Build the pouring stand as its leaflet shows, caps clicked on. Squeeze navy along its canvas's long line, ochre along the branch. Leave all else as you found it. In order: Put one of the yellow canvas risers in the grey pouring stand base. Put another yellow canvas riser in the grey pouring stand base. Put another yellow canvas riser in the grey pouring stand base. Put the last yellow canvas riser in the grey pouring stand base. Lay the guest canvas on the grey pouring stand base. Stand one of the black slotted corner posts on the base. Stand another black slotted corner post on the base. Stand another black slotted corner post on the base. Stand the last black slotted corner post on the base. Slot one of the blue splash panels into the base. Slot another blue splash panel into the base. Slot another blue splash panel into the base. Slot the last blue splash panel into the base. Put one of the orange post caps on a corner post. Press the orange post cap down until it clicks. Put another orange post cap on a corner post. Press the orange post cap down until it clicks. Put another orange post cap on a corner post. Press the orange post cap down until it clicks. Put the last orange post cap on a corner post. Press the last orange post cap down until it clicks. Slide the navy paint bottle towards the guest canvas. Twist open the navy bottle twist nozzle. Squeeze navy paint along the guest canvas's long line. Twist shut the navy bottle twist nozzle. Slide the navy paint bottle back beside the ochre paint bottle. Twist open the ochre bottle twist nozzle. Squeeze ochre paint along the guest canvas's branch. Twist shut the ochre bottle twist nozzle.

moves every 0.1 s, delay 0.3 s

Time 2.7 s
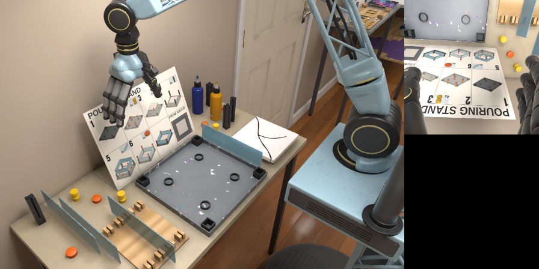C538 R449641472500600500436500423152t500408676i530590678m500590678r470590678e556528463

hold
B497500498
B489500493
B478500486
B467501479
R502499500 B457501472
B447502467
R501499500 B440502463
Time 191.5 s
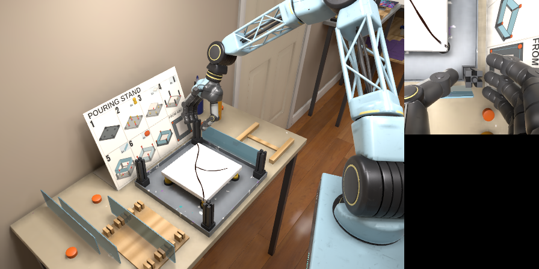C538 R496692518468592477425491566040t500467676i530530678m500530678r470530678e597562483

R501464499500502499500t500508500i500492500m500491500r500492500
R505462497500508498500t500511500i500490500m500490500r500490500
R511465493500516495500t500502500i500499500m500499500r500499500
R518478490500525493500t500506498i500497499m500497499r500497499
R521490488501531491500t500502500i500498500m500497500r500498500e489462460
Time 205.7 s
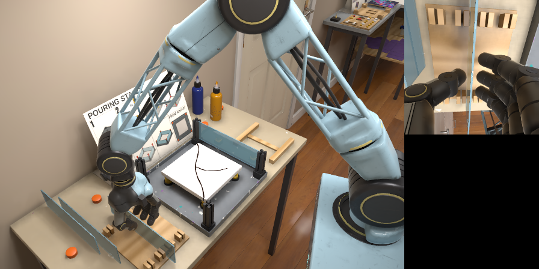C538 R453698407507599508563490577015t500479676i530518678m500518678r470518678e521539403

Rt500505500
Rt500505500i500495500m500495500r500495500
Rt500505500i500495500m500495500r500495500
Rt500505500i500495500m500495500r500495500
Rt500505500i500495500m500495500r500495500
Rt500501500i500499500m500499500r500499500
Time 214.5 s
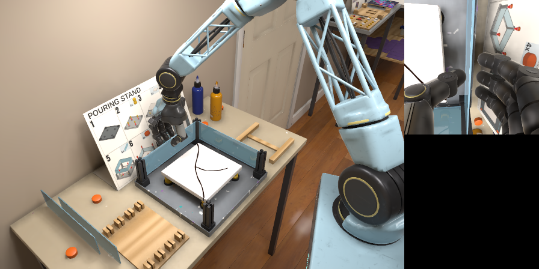C538 R471689490491599508423488563015t500479675i530518678m500518678r470517678e555541452

R487490469499514500500
R480496454499521500500e480491472
R477499444499525500500e475492468
R476500443499526499500e473494466
R476501442499527499500e473496466
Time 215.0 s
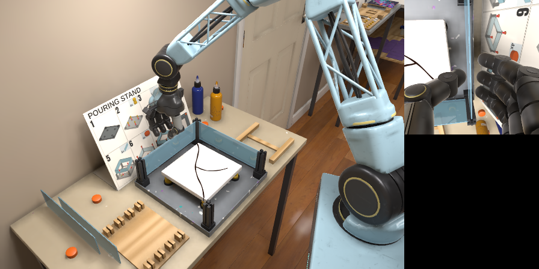C538 R468677484491599508430488571015t500479675i530518678m500518678r470518678e556535444

R475501442499527500500
R475501440499527500500
R475502439499528500500
R474504438499529500500
R474505438499529500500e474506469
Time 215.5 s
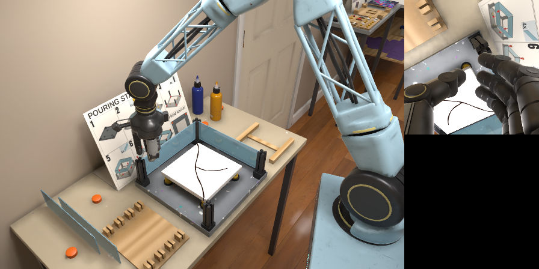C538 R455678453496599510474490596015t500479675i530518678m500518678r470518678e541532423

R474505438499528500500e474508471
R475506439498528500500
R475507439498528500500
R475506440499528500500
R477507447499524500500
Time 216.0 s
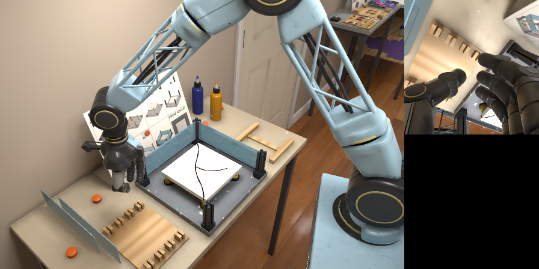C538 R444679424501600509519491598015t500479675i530518678m500518678r470518678e530534410

R483511460499518501500
R490515476499512501500
R496516489e489509498
R499514497
R501509502
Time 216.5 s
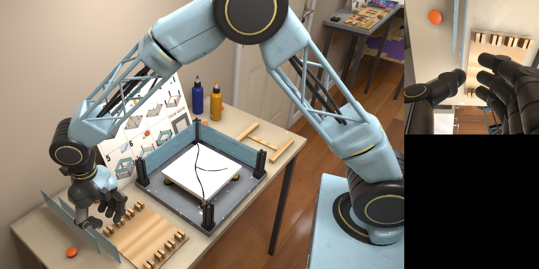C538 R432684397504600506559492580015t500479675i530518678m500518678r470518678e518540394

hold
R500500499500500500500
hold
R500500500
R501502501
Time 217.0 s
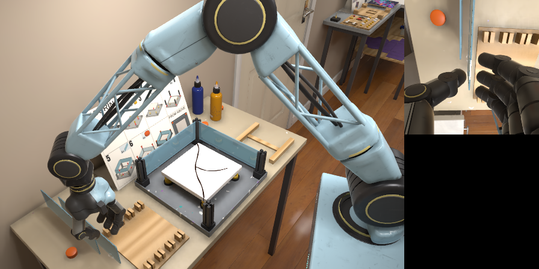C538 R431689394504600505563493577015t500479675i530518678m500518678r470518678e514543394

R501510500502500499500
R501518500503500498500
R500522499
R501520501
R501515501
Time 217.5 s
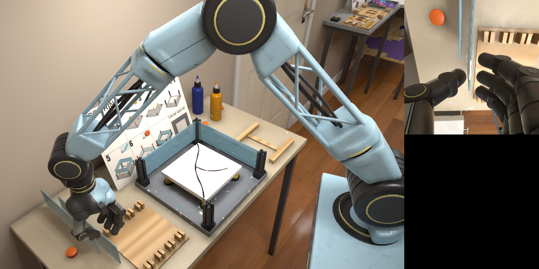C538 R431692394505600507563491577015t500479675i530518678m500518678r470518678e512545392

R501510500
hold
hold
Rm500499500r500499500
R500500500t500503501i500497501m500496500r500495500
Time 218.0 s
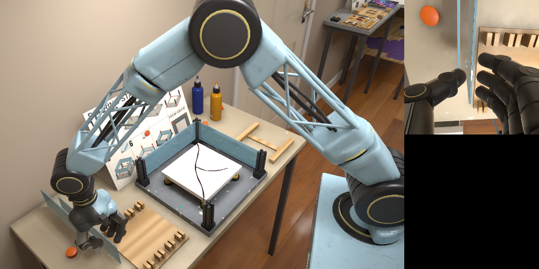C538 R431700394506599508563490577015t500479675i530518678m500518678r470518678e508548391

Rt500504501i500496501m500495500
Rt500504500i500496500m500495500r500494500
Rt500505500i500494500m500495500r500494500
Rt500505500i500494500m500495500r500494500
Rt500505500i500495500m500495500r500495500
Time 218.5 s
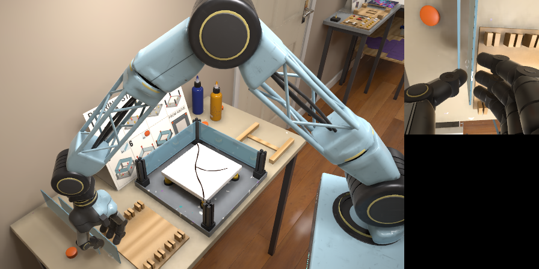C538 R431700394506599508563490577009t500482676i530515679m500514678r470514678e508548391

Rt500501500i500498500m500499500r500499500
Rt500508496i500496498m500497498r500495497
Rt500518491i500491496m500492496r500490495
Rt500526485i500486493m500487493r500485492
Rt500525486m500487494r500486493
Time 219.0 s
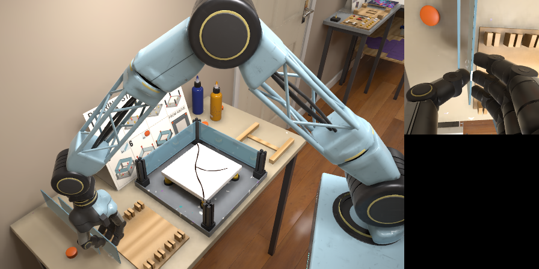C538 R431700394506599508563490577000t500486676i530510678m500509678r470509679e508548391

Rr500486494
Rt500524487
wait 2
R500495500
R500489500
R500479500
R500470500e514487503
R503458502
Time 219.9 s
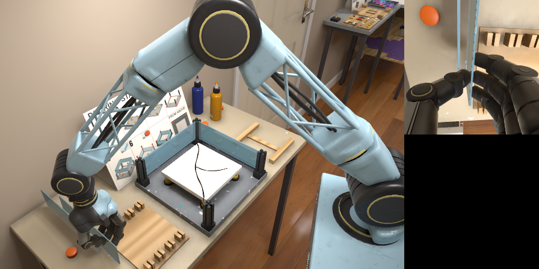C538 R431699394506599508563490577000t500488675i530509678m500508677r470508678e509547391

R508449504
R523449510
R538457517501500500500
R549465524
R553469525501500500500
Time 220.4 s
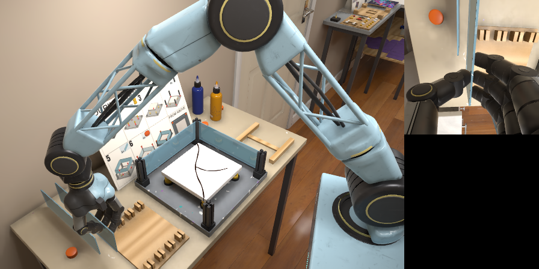C538 R433679395506600508563490577000t500488675i530509678m500508677r470508678e522536392

R556474526501500500500
R557479527502500500500
R559485528502500500500
R560490528502500500500
R559495528
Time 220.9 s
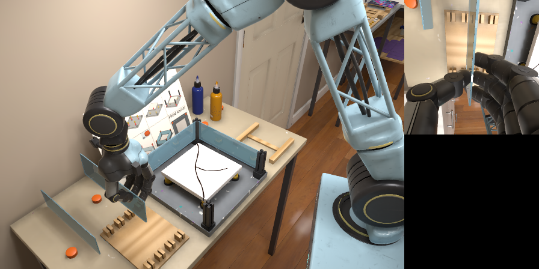C538 R459663407504599510563490577000t500488675i530509678m500508677r470508678e549520392

R556499526501500500500
R544504521501500500500
R531509515
R515514508
R505516503
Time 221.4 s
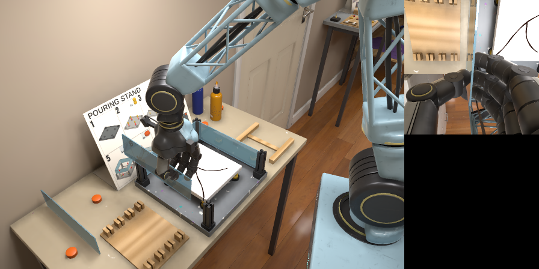C538 R486660419503599512563489577000t500488675i530509678m500508677r470508678e568514391

R500512500501500500500
hold
hold
hold
hold
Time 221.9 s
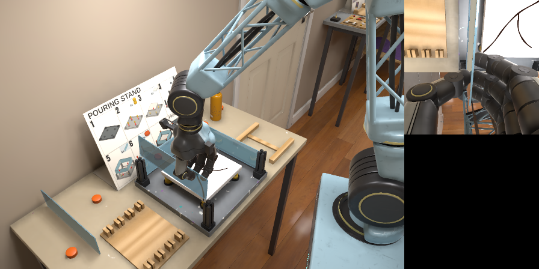C538 R494666423503599512563489577000t500488675i530509678m500508677r470508678e569514391

R501502500501500501500
R501504500503499501500
R500505500
R500505500502499500500
R500506500
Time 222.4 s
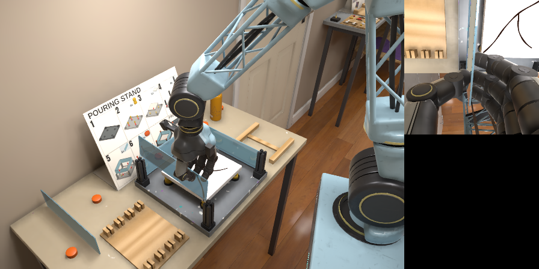C538 R494666423502599513563488577000t500488675i530509678m500508677r470508678e569514391

R501506499
R501505498
R503504498
R502503499499500500500
R500502500499500499500
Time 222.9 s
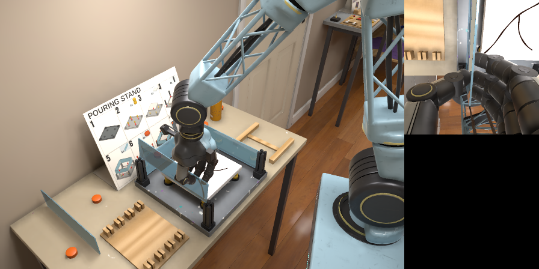C538 R494670423502599516562486577000t500488675i530509678m500508677r470508678e567514391

R498503501498500498500
R498503502498500497500
R498504503498500498500
R497504503499500498500e493503508
R499503501499500499500
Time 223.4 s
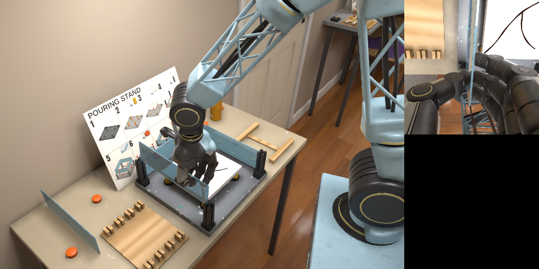C538 R495671423504599514562487578000t500488675i530509678m500508677r470508678e565515392

hold
R500500500
hold
hold
R500509500
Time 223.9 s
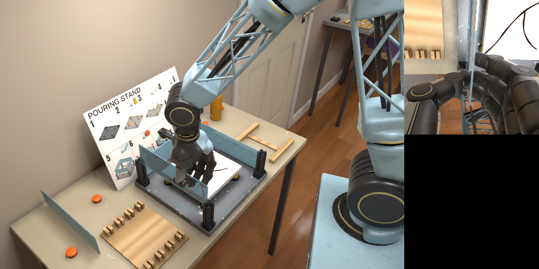C538 R494673424506599512561487578000t500488675i530509678m500508677r470508678e562516395

R500519499
R500527500
R500527500
R501526500
R501525499
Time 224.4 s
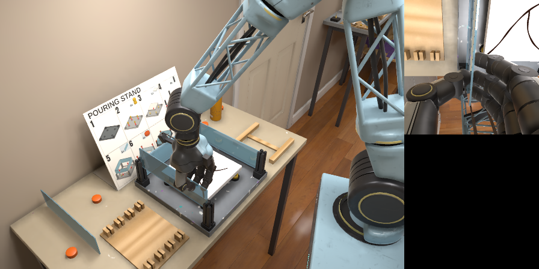C538 R494678423506599512561487578000t500488675i530509678m500508677r470507678e559517396

R500520500
R500513500
R501506500501500501500
R501502500
hold
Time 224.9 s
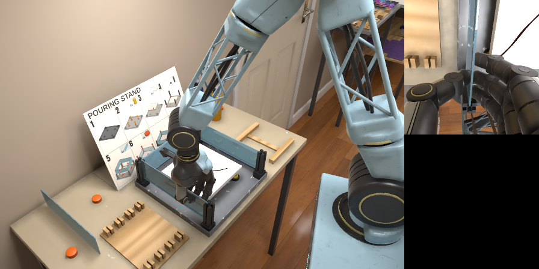C538 R494690423507599512561487578000t500488675i530509678m500508677r470507678e548522399

hold
Rt500519490i500489495m500490496r500488495
R500499500500500500500t500508497i500496498m500496499r500495498
Rt500499500i500501500m500501500r500501500
hold
Rr500501500
Rt500500499i500501500m500501500
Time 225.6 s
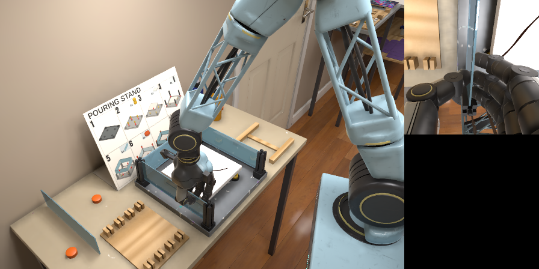C538 R494691423506599512561487578000t500487675i530509678m500509678r470508678e546522399

Rt500498500i500502500m500502500r500502500
Rt500493500i500508500m500507500r500508500
Rt500492500i500507500m500507500r500509500
R500498500t500495500r500507500
R500491500t500499500r500503500
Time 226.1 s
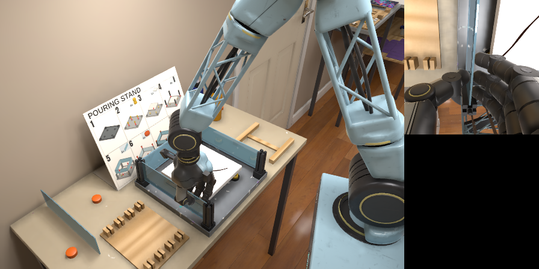C538 R494691423506599512561487578006t500484675i530513678m500512677r470512678e547522399

R501481500
R501471500
R496468500t500500501
R484476499499501499500
R468488498498501498500
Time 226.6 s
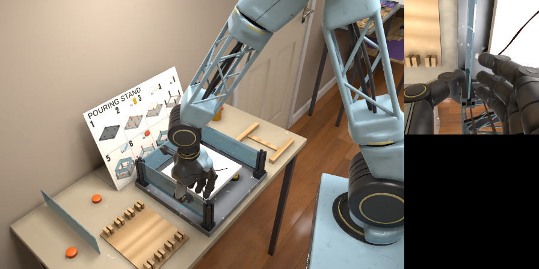C538 R494686423506599512561487578015t500479675i530518678m500518678r470518678e550521398

R450497497497500497500e468514513
R438500496496500496500
R432501496495500496500
R430502495495500496500
R429503495496501496500
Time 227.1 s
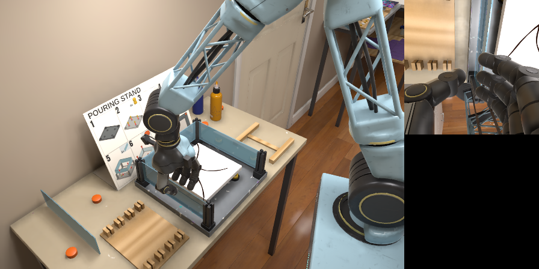C538 R479677422509599510562487578015t500479676i530518678m500518678r470518678e550521398

R430504495496501496500e450538513
R430507496496500497500e451542514
R432508496496500497500e451544508
R435509496496501497500e450546492
R438510495496501498500e452548484
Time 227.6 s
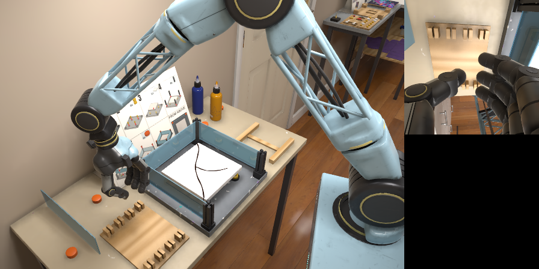C538 R444678420518598502561488578015t500479676i530518678m500518678r470518678e524537405

R443510495496500498500e458549490
R447509497497500498500
R453511498497500498500
R461514498498500499500
R472516498498500500500
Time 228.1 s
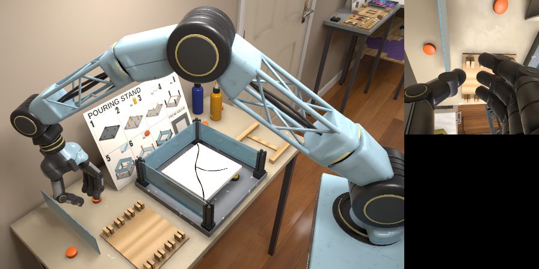C538 R412683417524597495561489578015t500479676i530518678m500518678r470518678e500561403

R486518500
R496516500
R500509500
R500502500
hold
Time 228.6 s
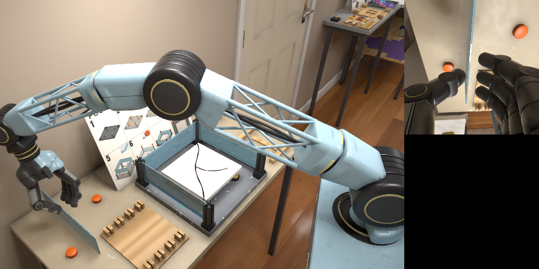C538 R397691416526596491561490579015t500479676i530518678m500518678r470518678e486584404

hold
R500512500
R500523500
R500527500501501499500
R500520500
R501511500500500500500
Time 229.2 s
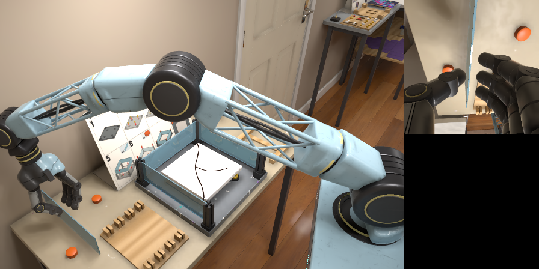C538 R397693416525596492561491579015t500479676i530518678m500518678r470518678e486585404

hold
hold
R500499499t500503500i500498500m500499501r500499500
Rt500506500i500495500m500496501r500495500
Ri500495500
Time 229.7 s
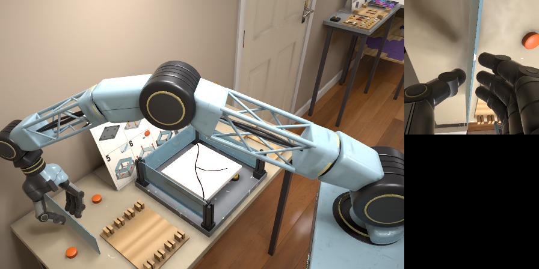C538 R397702417526596492562490578015t500479676i530518678m500518678r470518678e484590404

Rt500506500i500495500m500494500r500495500
Rt500506500i500495500m500494500r500495500
Rt500506500i500495500m500494500r500495500
Rt500505500i500494500m500495500r500495500
Rt500505498i500497499m500496498r500498499
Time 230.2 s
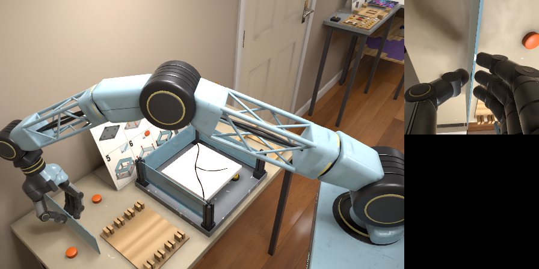C538 R397702416526596492562490578006t500485676i530513678m500514679r470514678e484590404

Rt500515492i500493496m500491495r500493496
Rt500525486i500488494m500487493r500488494
Rt500527484i500487493m500485493r500486494
R500498500t500526485i500486494
R500493500m500485493
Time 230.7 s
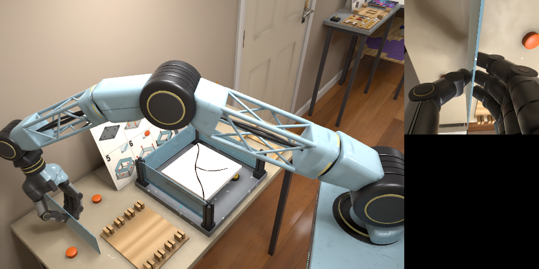C538 R397702416526596492562490578000t500488676i530510678m500510679r470510678e484590404

R500486500
R500475500
R501465500
R506453501500502500500
R514448503500505500500
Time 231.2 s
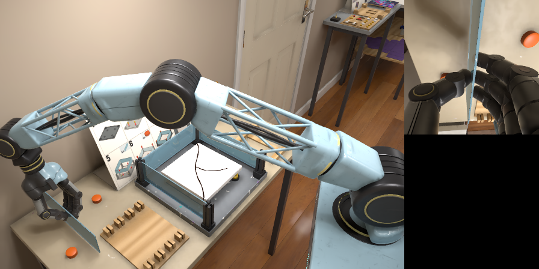C538 R397698416526596492562490578000t500489676i530509678m500509678r470510678e485587403

R528456507501510500500e527453505
R541469510501514500500
R551479511500517499500
R557481512500519499500
R561483513501521499500
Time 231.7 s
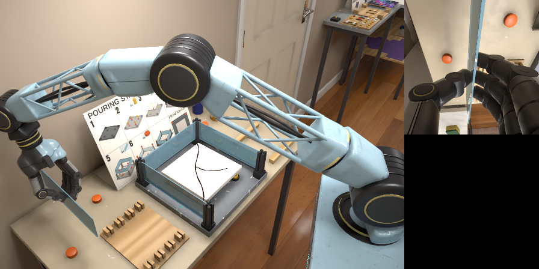C538 R403678417525596491567490574000t500489676i530509678m500509678r470510678e492572403

R565482515501522500500
R567482515501523500500
R568483515501523499500
R568485514500523499500
R568488514500523499500
